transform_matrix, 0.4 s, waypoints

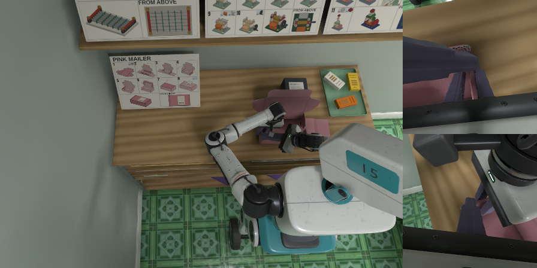R 402 109 883, 36 66 -66, 88 -48 0, 0. L 441 112 822, 0 9 -100, 4 100 8, 21. Base. Camera -82 432 2203, 36 -1 -93, -3 -100 0
right matrix: 0.315 0.876 0.365 0.402 0.577 -0.482 0.659 0.109 0.754 0.003 -0.657 0.883; gripper: 0.000
left matrix: -0.999 0.041 0.000 0.441 0.041 0.996 0.085 0.112 0.003 0.085 -0.996 0.822; gripper: 0.021
base: 0.000 0.000 0.000

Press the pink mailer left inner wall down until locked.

right matrix: 0.337 0.874 0.351 0.402 0.606 -0.486 0.630 0.106 0.721 0.000 -0.693 0.875
left matrix: -0.999 0.044 -0.001 0.443 0.043 0.995 0.085 0.111 0.005 0.085 -0.996 0.822; gripper: 0.020
